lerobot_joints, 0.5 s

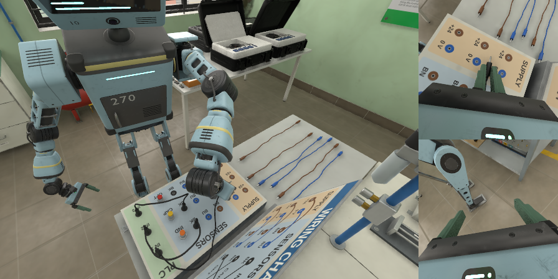R joints -6 31 -12 46 121 -52 34, 75 -374 481, 27 63 -73, 90 -44 -5, 110. L joints 116 2 -128 53 104 -99 -21, 561 185 916, -23 56 -79, 91 41 2, 11. Torso joints 453. Base. Camera 873 -62 1512, -64 35 -69, 46 89 3
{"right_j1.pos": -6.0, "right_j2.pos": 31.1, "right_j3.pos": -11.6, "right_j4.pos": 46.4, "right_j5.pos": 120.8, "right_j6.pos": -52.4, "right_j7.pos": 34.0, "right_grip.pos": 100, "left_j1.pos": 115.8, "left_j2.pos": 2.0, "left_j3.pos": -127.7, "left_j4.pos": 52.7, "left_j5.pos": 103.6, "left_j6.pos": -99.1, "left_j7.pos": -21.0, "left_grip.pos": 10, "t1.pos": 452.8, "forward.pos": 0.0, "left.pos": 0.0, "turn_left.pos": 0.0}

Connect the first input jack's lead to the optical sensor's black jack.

{"right_j1.pos": -6.0, "right_j2.pos": 31.1, "right_j3.pos": -11.6, "right_j4.pos": 46.3, "right_j5.pos": 120.8, "right_j6.pos": -52.4, "right_j7.pos": 34.0, "right_grip.pos": 100, "left_j1.pos": 127.9, "left_j2.pos": 18.2, "left_j3.pos": -122.7, "left_j4.pos": 92.7, "left_j5.pos": 96.9, "left_j6.pos": -75.5, "left_j7.pos": 11.8, "left_grip.pos": 0, "t1.pos": 453.0, "forward.pos": 0.0, "left.pos": 0.1, "turn_left.pos": 0.0}
